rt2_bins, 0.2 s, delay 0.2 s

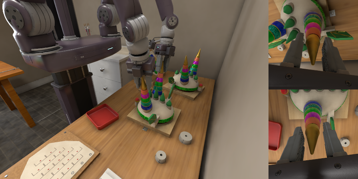R 389 -5 1001, -1 26 -97, 99 17 4, 36. L 386 193 1001, 0 -25 -97, 46 86 -22, 36. Base. Camera 606 -400 1251, -48 71 -51, 84 54 -3

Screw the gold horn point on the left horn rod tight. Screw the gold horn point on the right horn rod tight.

0 128 128 128 122 104 216 156 128 127 128 132 152 217 158 128 128 128
